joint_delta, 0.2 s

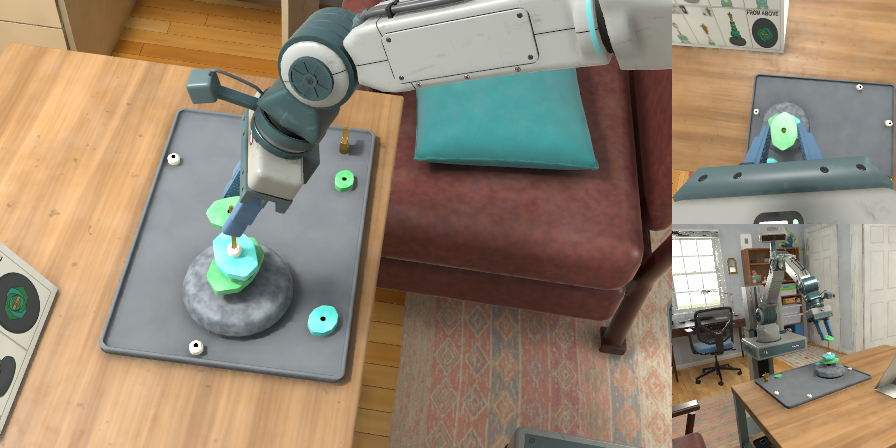R joints -6 31 -12 88 19 40 152, 696 -1 1047, 39 8 -92, 22 -98 0, 37. Torso joints 520. Camera 526 542 1747, 7 -61 -79, -98 -17 4

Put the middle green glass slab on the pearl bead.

R471527474519503455565463
